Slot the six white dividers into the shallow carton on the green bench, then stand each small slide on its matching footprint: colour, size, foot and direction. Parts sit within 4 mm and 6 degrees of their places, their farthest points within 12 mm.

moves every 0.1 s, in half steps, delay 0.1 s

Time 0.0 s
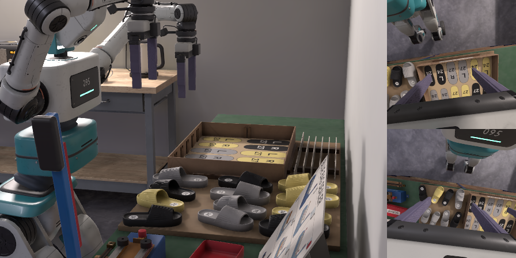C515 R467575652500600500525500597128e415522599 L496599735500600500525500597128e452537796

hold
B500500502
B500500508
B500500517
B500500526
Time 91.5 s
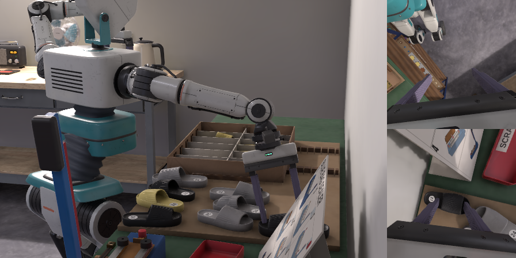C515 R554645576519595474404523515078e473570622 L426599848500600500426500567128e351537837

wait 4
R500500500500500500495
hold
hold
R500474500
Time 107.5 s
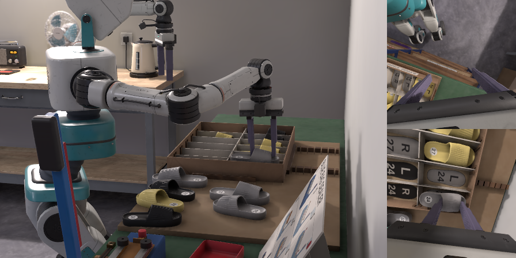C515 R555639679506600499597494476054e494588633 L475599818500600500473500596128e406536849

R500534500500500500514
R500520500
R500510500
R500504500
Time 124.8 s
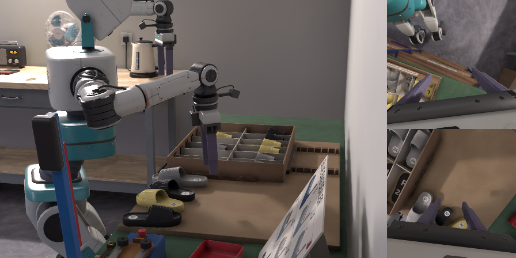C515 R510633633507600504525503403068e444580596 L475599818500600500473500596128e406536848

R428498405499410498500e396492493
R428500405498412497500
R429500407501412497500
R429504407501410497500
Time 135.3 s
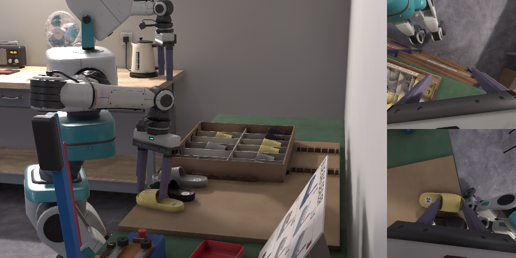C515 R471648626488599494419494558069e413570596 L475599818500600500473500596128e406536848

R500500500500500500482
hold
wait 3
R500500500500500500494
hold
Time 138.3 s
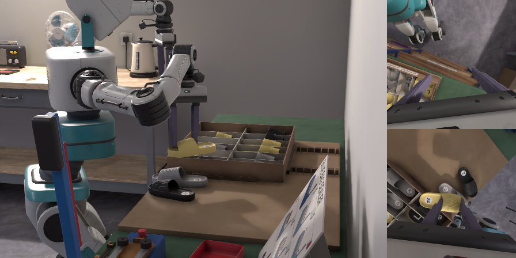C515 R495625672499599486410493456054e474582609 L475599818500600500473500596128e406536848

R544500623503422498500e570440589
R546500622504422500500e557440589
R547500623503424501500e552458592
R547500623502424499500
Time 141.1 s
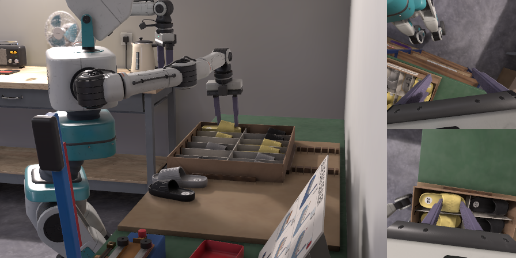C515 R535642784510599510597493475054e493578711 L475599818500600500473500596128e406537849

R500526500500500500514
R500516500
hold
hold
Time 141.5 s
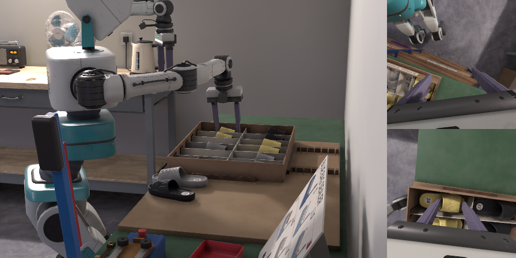C515 R535647784510599510597493475068e494582710 L475599818500600500473500596128e406537849

R500500500
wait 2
R496464498
R491430489500504500506
R482430462498522501500
R474454432495546503500
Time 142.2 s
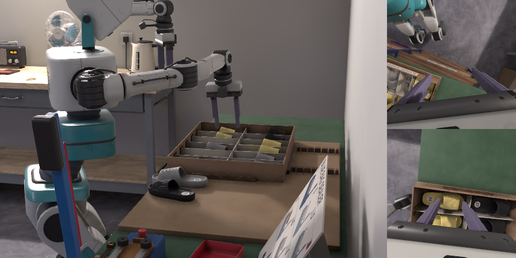C515 R534640783510599510596493474068e495578709 L475599818500600500473500596128e406537849

R467474408493566504500
R458488393491576505500
R454496386492582507500
R451500385493584509500
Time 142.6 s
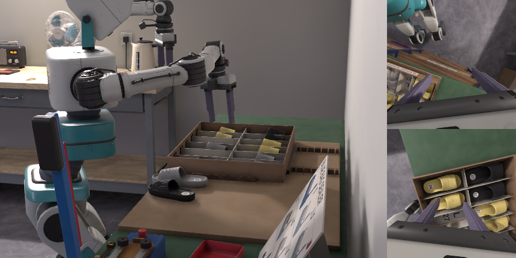C515 R527633765511599501576493436074e501573691 L475599818500600500473500596128e406537849

R450502388493584511500
R450502388493582511500
R450502388495582512500
R449500389497584511500e491500394
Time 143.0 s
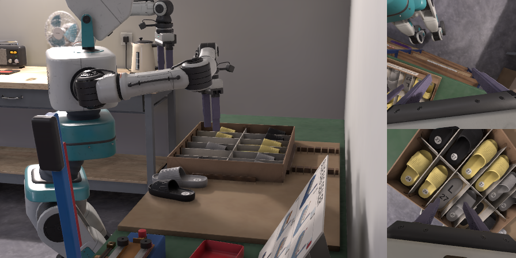C515 R516632741503600493525493404074e504573671 L475599818500600500473500596128e406537849

R450500390498584513500e482500390
R449500393500584512500
R450502395503582512500
R452502394503582512500
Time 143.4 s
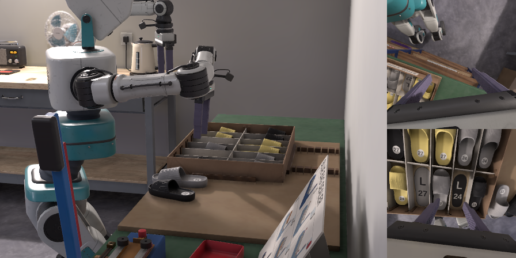C515 R505632717492600495465493407074e500573646 L475599818500600500473500596128e406536849

R452500394504584511500
R453500396505584509500
R454500397505582509500
R456500398507582508500
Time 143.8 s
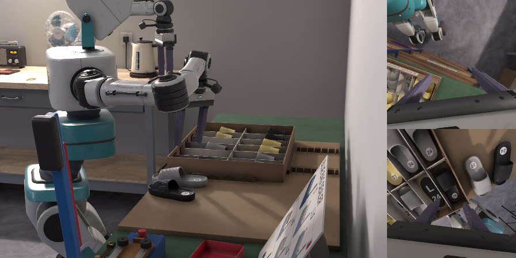C515 R495632694486599507418492444074e483577618 L475599818500600500473500596128e406537849

R458504397509582507500
R460512400509578504500
R468522421506562503500
R479526448503542501500e399518478
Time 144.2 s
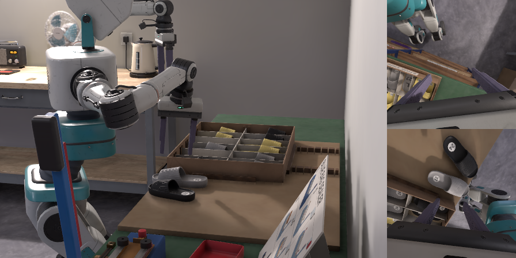C515 R486633672491597522400491500074e450582597 L475599818500600500473500596128e406537849

R491518473501522502500e449512493
Re486506499
R502500499498500501500
hold
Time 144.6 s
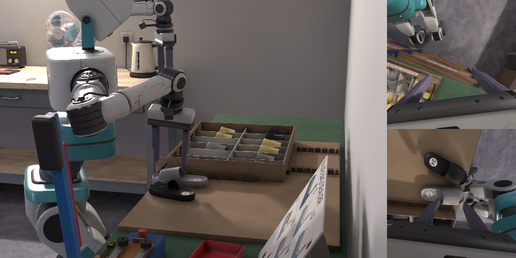C515 R483637665495597525403490520074e436584594 L475599818500600500473500596128e406537849

R500506500
R499526505
R497544511
R497544511
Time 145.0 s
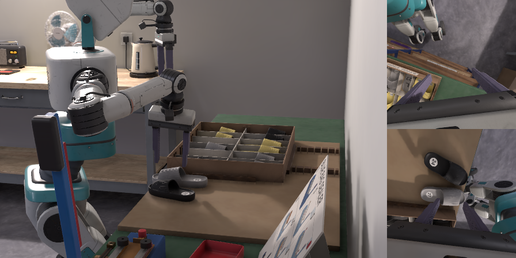C515 R483639666495597524403490520074e436584594 L475599818500600500473500596128e406537849

R500534507
R499518503
R498506501
hold
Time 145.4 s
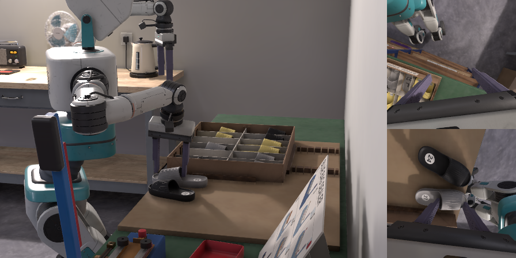C515 R483647667495597524403490520074e437583594 L475599818500600500473500596128e406537849

hold
R500500500500500500483
hold
hold
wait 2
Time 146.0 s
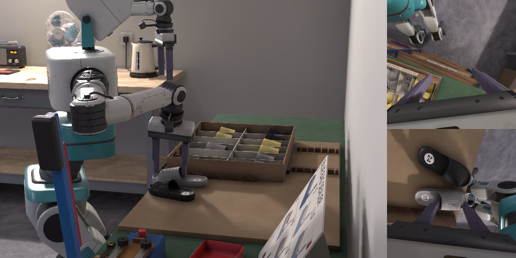C515 R483647667495597524403490520068e437583594 L475599818500600500473500596128e406537849

hold
R501500502500500500495
hold
hold
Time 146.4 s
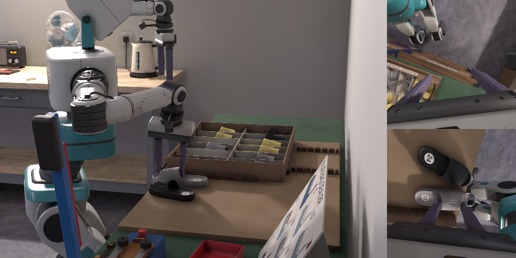C515 R483647668495597524403490520060e437583594 L475599818500600500473500596128e406537849

hold
R499474498
R499446498
R500422500
R503412505500496500500
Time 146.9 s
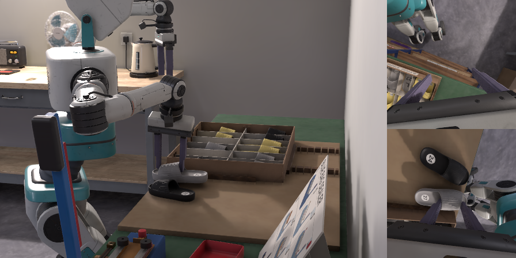C515 R483641667495597524403490520060e437583594 L475599818500600500473500596128e406537849

R511426526500472500500
R522452550500444500500
R532474567498426501500
R535488575500416500500e631472565
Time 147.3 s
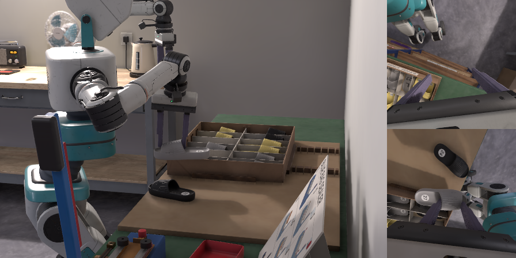C515 R485626673491597523400491499060e451581598 L475599818500600500473500596128e406537849

R537496578502412499500e622472577
R538498577502412499500e612476588
R539502575500412500500
R539502575502412499500
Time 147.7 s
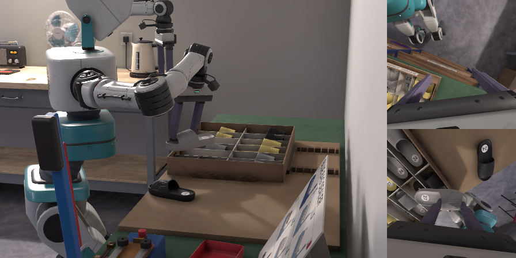C515 R493624689478597512421490439060e479576614 L475599818500600500473500596128e406537849

R540500576502412499500
R542500575502412499500e559470609
R544500576502412499500e542450607
R544500576502412496500e529444608
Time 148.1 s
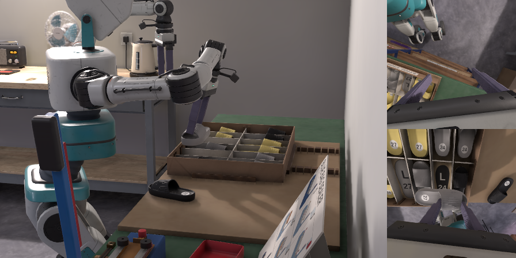C515 R502624705474596495476489403060e496572638 L475599818500600500473500596128e406537849

R544500576502410496500e518448610
R546500575503410498500e508454609
R549500576502412499500e500466607
R550500577501412497500e497486601
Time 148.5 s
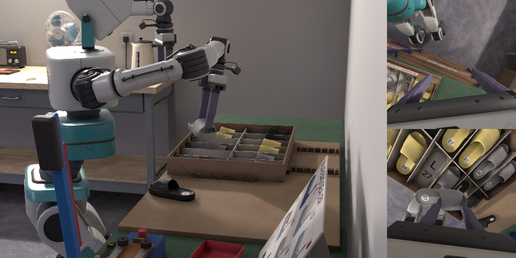C515 R511624722482597481542490410060e501561663 L475599818500600500473500596128e406536849

R550504577502410496500e496500593
R547512577503414498500
R539522563502430499500
R529526546502450499500
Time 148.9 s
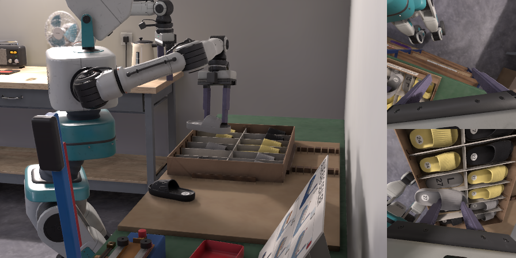C515 R522625739497597475588490454060e500561684 L475599818500600500473500596128e406536849

R519518524502472499500
R507506508
hold
hold
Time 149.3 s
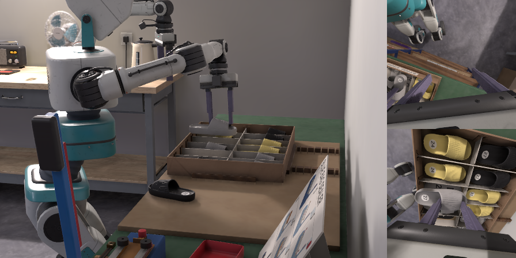C515 R526629745504597475597490477060e499563690 L475599818500600500473500596128e406537849

R500522500
R501544502
R501560502
R500562500
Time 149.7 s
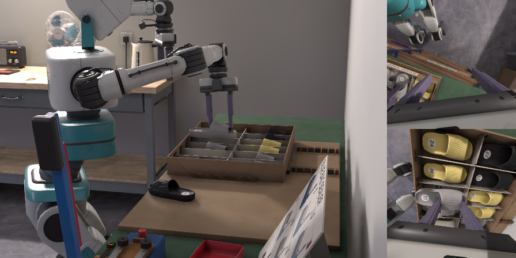C515 R526634745504597475597490477060e500566690 L475599818500600500473500596128e406537849

R499550498
R500532500502498499515
R500518500
R500510500500500500500
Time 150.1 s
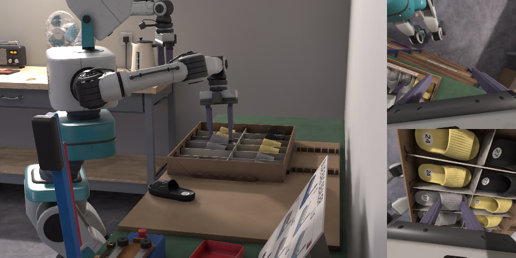C515 R526645745504597476597490477060e501571690 L475599818500600500473500596128e406537849

R500506500
R500502500
hold
hold
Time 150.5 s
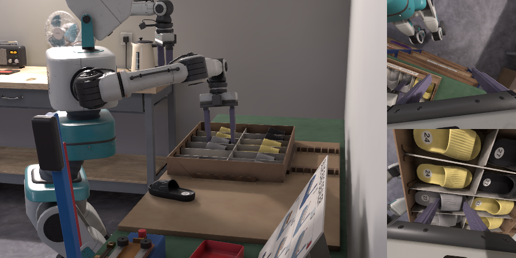C515 R526646745504597476597490477075e501572690 L475599818500600500473500596128e406537849

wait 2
R499464510
R495432512500504500493
R483432482500528500500
R468454445500554500500
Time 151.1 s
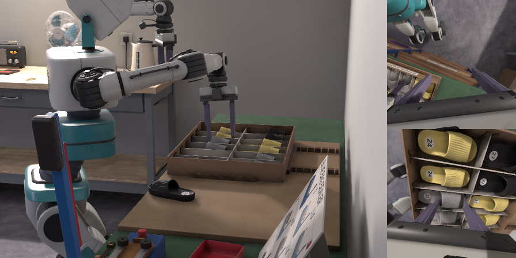C515 R525639747504597476597490476075e500568691 L475599818500600500473500596128e406537849

R460476419500574500500
R454488409499586503500
R451496404500590504500e501490386
R451500404501592502500
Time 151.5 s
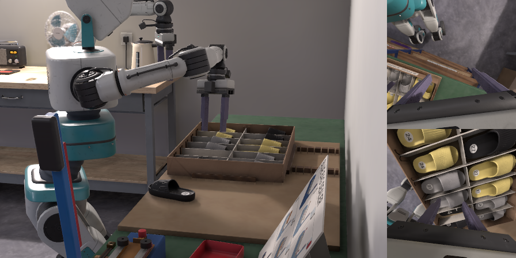C515 R517632731492597477572490432068e502564674 L475599818500600500473500596128e406537849

R452500405501592502500
R451502408499590503500
R454502409499590503500
R455502408501592502500
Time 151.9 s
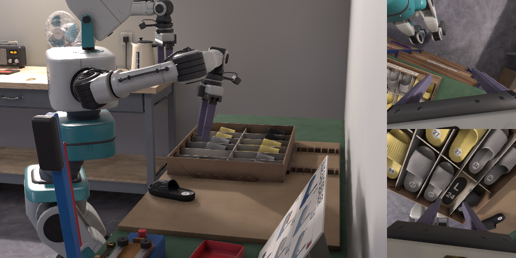C515 R507632711480597489513491401068e498563647 L475599818500600500473500596128e406537849

R455500408501592502500
R456500410501590502500e412524378
R459502410501590502500e397528387
R460502408498590501500e386546396
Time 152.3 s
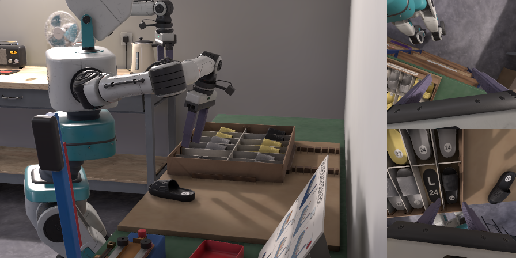C515 R497632691477597506448493415068e482567619 L475599818500600500473500596128e406537849

R462502407498588501500
R462500407500588500500
R463500406500590500500
R465502405498590501500e361586468
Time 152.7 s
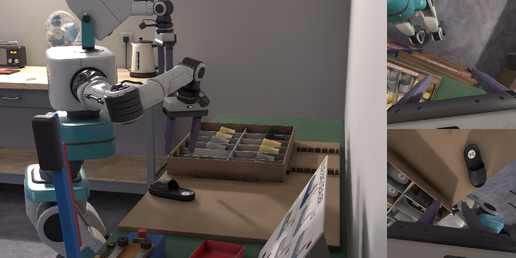C515 R489632672487597520406494466068e454580598 L475599818500600500473500596128e406537849

R465508405498590501500
R466514406498586501500e363556504
R471522419497570502500e378516509
R479528440497550502500e405490512
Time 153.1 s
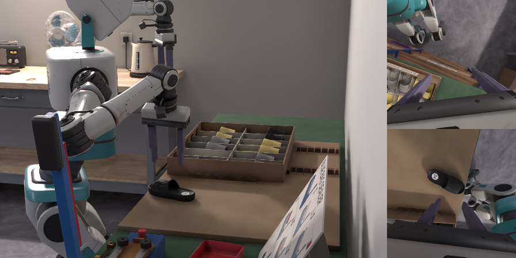C515 R481634652503597525406494532068e422597595 L475599818500600500473500596128e406537849

R491520468498526501500e448486507
R498506489498508501500
hold
hold
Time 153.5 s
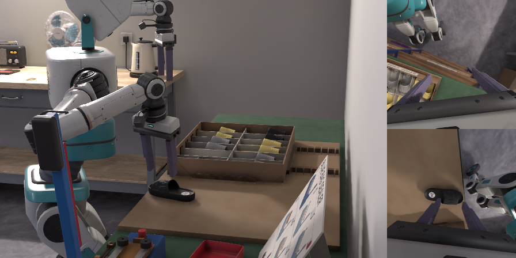C515 R478637644507597523416494554068e409596597 L475599818500600500473500596128e406537849

R503528505
R504552511
R504552511
R502536508e497504502
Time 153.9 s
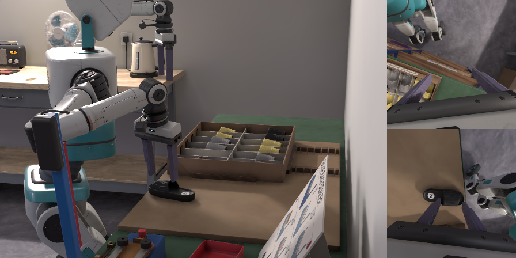C515 R479643645507597522416494554068e409595597 L475599818500600500473500596128e406537849

R500520504
hold
R500502500
R500500500500500500483
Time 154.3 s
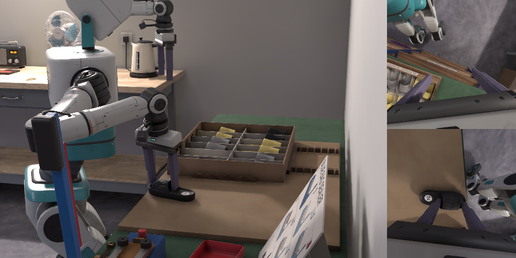C515 R479648646507597522416494553068e408595597 L475599818500600500473500596128e406537849

hold
hold
hold
hold
R500500500500500500494
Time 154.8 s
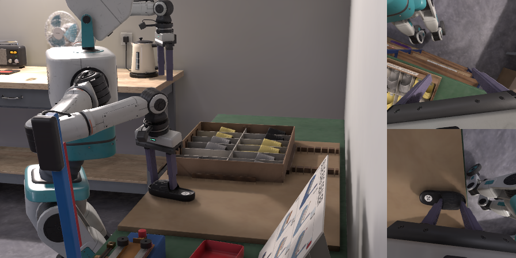C515 R479648646507597522416494553054e408595597 L475599818500600500473500596128e406537849

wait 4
R500474500
R500444500
R500420500
R502412503500496500500e528470488
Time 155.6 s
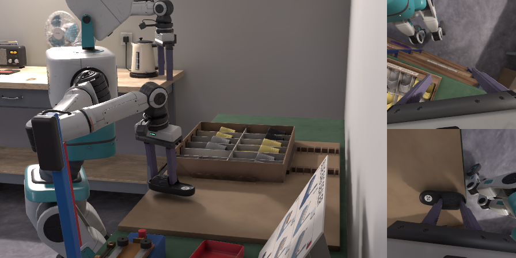C515 R479642646507597522416494554054e410595596 L475599818500600500473500596128e406537849

R509430520500472500500e553452488
R516456539501444502500e581462487
R523476551501424502500e605474494
R526486557500414500500
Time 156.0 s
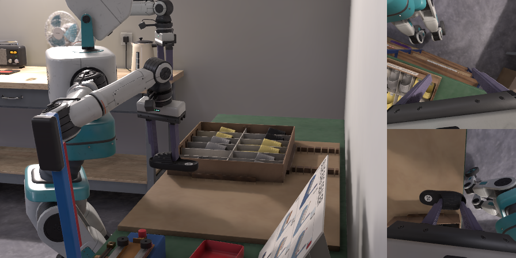C515 R481627650502597523406494535054e421588594 L475599818500600500473500596128e406536849

R527492558500412500500
R529498557502412499500
R528500556502412499500
R530500555502412499500
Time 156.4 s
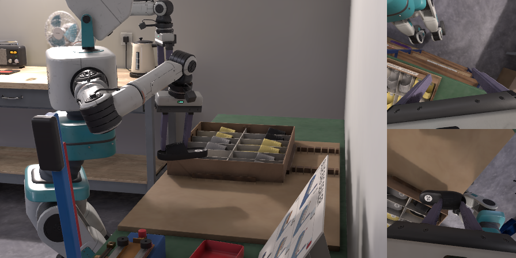C515 R487625662487597520405493470054e447582596 L475599818500600500473500596128e406536849

R530500555501412497500e601478550
R531500554501412497500e596478557
R530500552502412499500e587480562
R530500552502412499500
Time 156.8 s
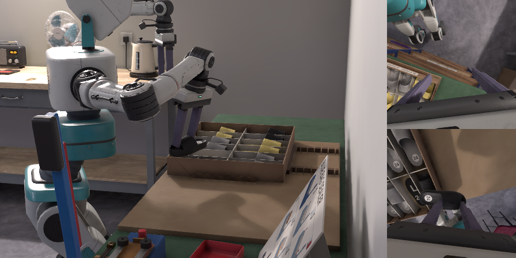C515 R493625674478597507444494417054e470577607 L475599818500600500473500596128e406536849

R533500552502410499500
R536500553502410499500e567476579
R536500553500412500500e553458575
R536500553501412497500e541448573
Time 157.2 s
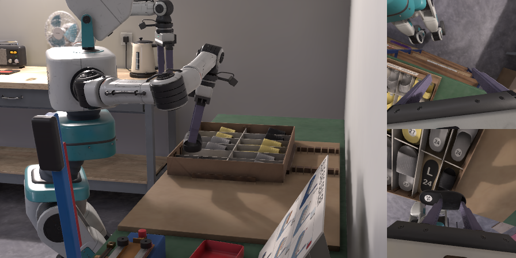C515 R500626686477597492509494401054e487573623 L475599818500600500473500596128e406537849

R536502553502412499500e531448572
R539502554502412499500e525456571
R540506556502410499500e522468568
R537514555502412499500e520486562
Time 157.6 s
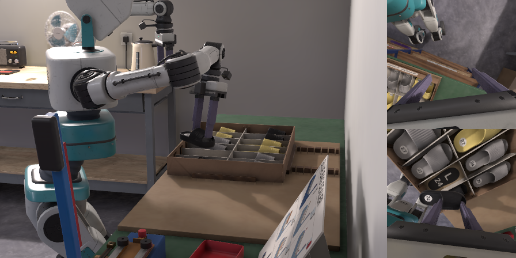C515 R509626697487597480568494427054e495563640 L475599818500600500473500596128e406537849

R532520546502428499500
R524524532502448499500
R512516516503472501500
hold
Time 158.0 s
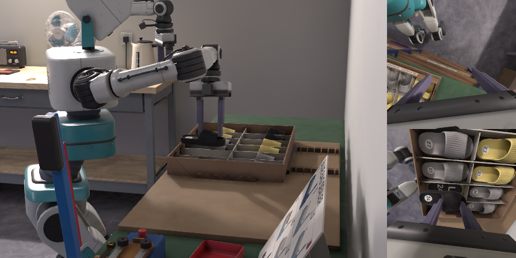C515 R515630707499597476596494473054e499562650 L475599818500600500473500596128e406537849

R498500501500500500500
hold
hold
R499522498
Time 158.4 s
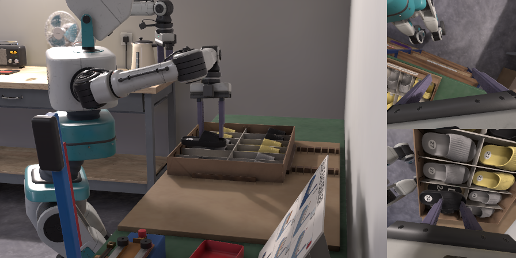C515 R516631708500597477597494476054e499562651 L475599818500600500473500596128e406537849

R497546499
R500560500
R500560500
R500548500
